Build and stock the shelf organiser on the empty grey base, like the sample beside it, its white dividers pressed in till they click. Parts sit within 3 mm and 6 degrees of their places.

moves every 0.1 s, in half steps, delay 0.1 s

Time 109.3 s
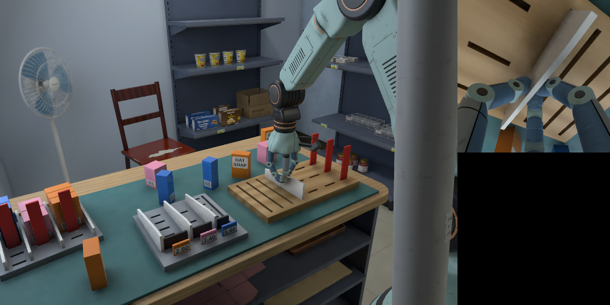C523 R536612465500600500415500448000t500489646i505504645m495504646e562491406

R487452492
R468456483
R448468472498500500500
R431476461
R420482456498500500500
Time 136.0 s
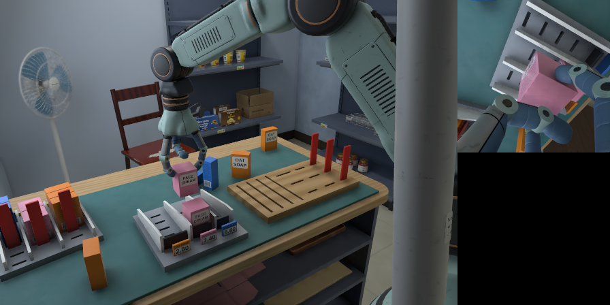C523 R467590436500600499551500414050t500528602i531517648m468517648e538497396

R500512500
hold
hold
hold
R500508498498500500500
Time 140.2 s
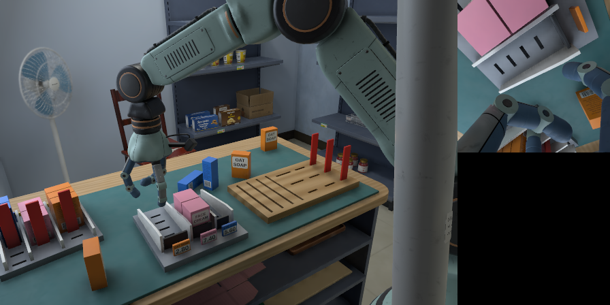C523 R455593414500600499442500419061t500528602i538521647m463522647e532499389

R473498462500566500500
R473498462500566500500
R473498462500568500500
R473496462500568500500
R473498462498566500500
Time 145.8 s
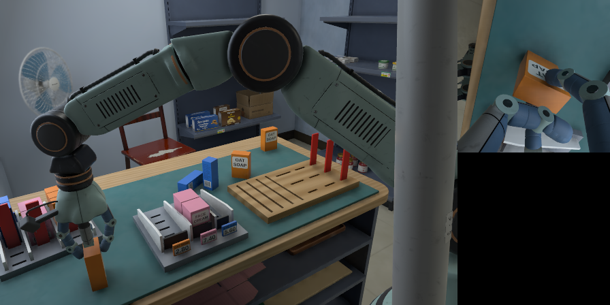C523 R431605379500600500460500591035t500529602i521511649m479511649e513513375

R507468505500488502500
R516458515500478502500
R528458528500462500500
R537462538500446498500
R542468541502438498500
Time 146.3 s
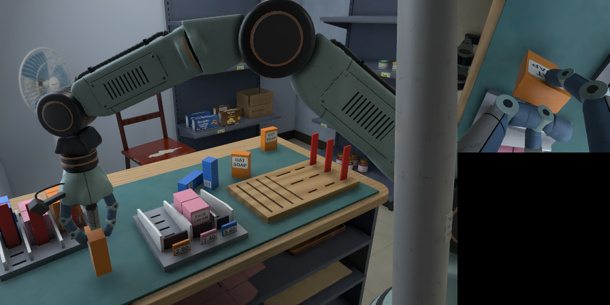C523 R434596383499600500444500583035t500528603i521511649m478511649e517508376

R544474541502436500500
R544478541500436500500
R544480543500436498500
R544480543502436498500
R544480543502436500500
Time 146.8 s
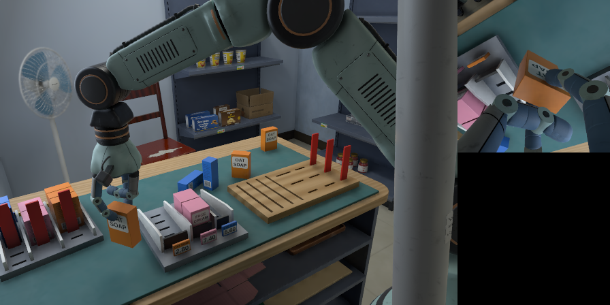C523 R446589394500600500407500537035t500529603i521511649m478511649e528499381

R546480543500436500500
R546480543500436498500
R544484543502436498500
R542492541502438498500
R535502534500448498500
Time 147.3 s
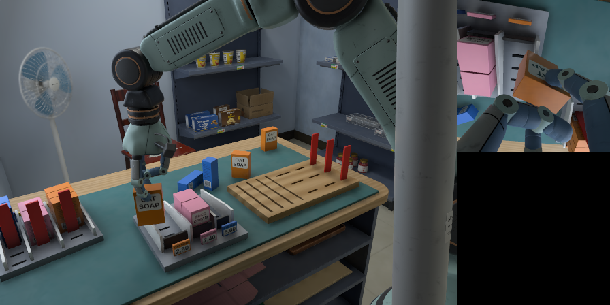C523 R459584406499600500403499477035t500529603i521511649m478511649e538493384

R526512526500458500500
R516518517500476500500
R507518507502492498500
R500512500
R498504498500500500500
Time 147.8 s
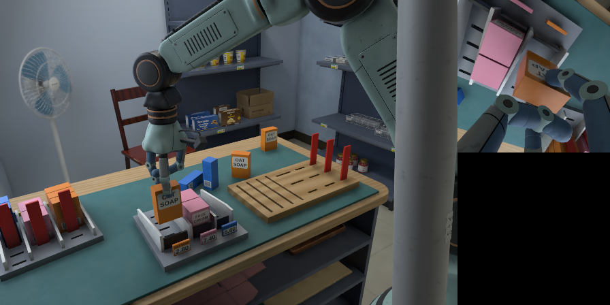C523 R465588412500600500415500448035t500529603i521511649m478511649e541491386

hold
hold
R502506498500500498500
R505518497501502496500
R505534493501502496500
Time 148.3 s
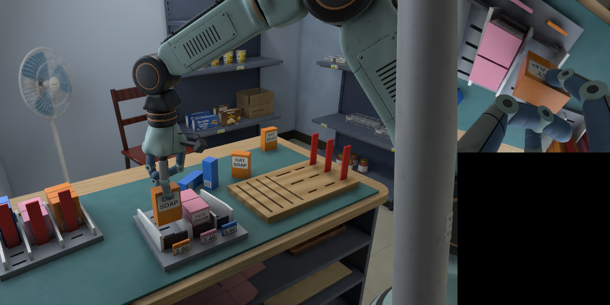C523 R465589412501600500415501448035t500528603i521511649m478511649e540492386

R506546489
R505544491
R505532495
R502522498
R500516498
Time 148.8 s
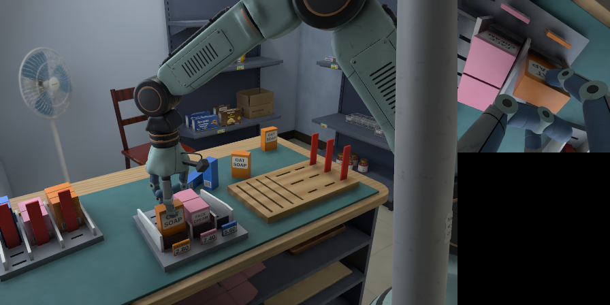C523 R467599409502600501414502449035t500529603i521511649m478511649e537494386

R500508500
hold
hold
Rt500500499i503502500m497502500
hold
hold
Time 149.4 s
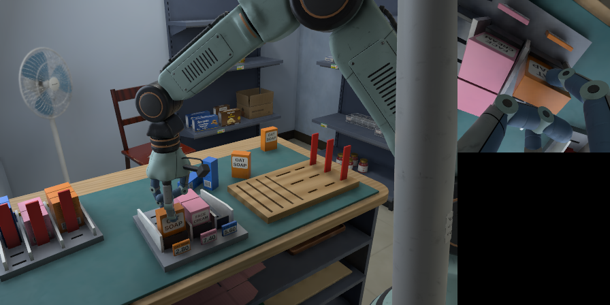C523 R467601409502600500414502449037t500529602i522512649m477512649e537494387

Ri503502500m497502500
Ri502502499m498502499
Ri502502499m498502499
Ri502502499m498502499
Ri502502499m498502499
Rt500500501i502502499m498502499
Ri502501499
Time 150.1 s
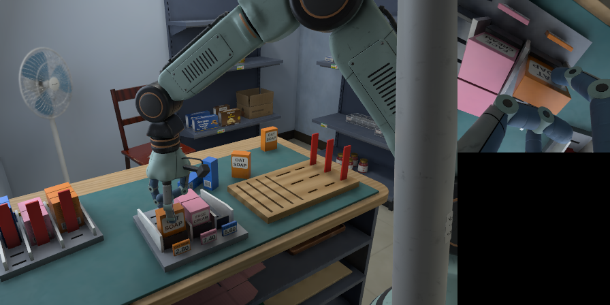C523 R467601409502600500414502449045t500529602i527516648m473515648e537494387

Ri501500499m500500499
hold
hold
R500490500
R502478500
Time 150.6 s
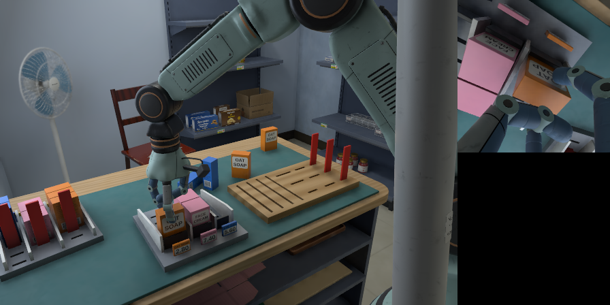C523 R467601409502600500414502449046t500529603i528516647m473516647e537494387

R504468503500504500500
R506460511500510500500
R514462530500524500500
R523472550500542500500
R531484565500556500500
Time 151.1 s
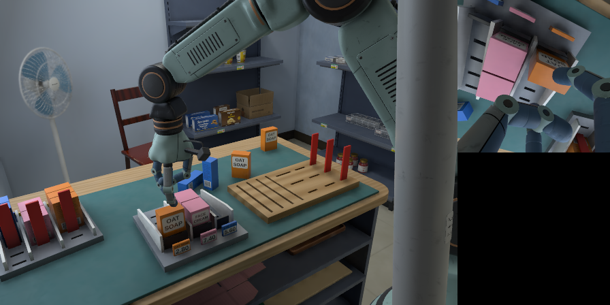C523 R469592414502600500408502461045t500529603i528516647m473516647e541492386

R536492572502562500500
R537496576502566500500
R537498578502566500500
R537500578502566500500
R535500576502566500500
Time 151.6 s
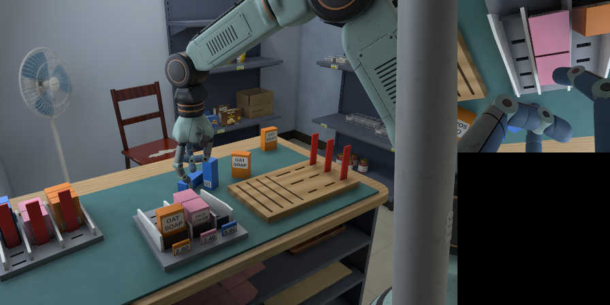C523 R479590434502600500402502520046t500529603i528516647m473516647e545492392

R537500576502566500500
R537500578500566502500
R537500576500566502500
R537500576502566500500
R537500576502566500500
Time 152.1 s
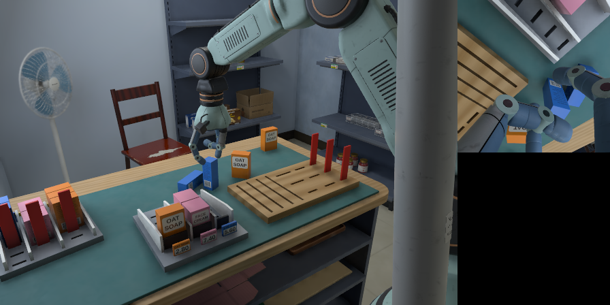C523 R489590455501600499433501575046t500529603i528516647m473516647e547494400

R537500578502566500500
R537500576500566500500
R535500574500566500500
R537504576502566500500
R535508574502564500500
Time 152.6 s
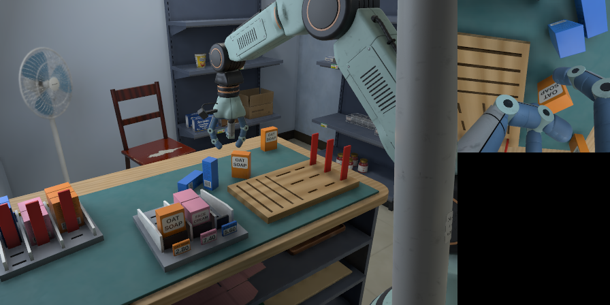C523 R499590476500600499491501600046t500529603i528516647m473516647e549499410

R529516561500554500500
R523522548500540500500
R514524530502524500500
R506522513502512500500
hold
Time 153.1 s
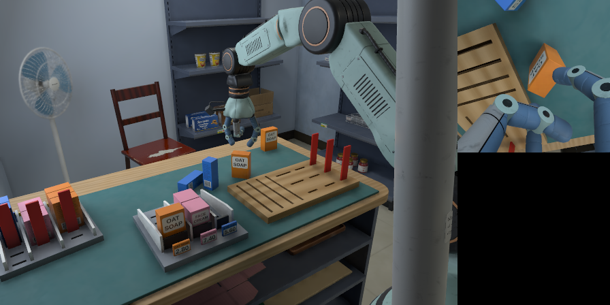C523 R506595490500600500530501595046t500529603i528516647m473516647e549507419

R500504500
hold
hold
Ri510506500m490506500
Ri513508500m487508500
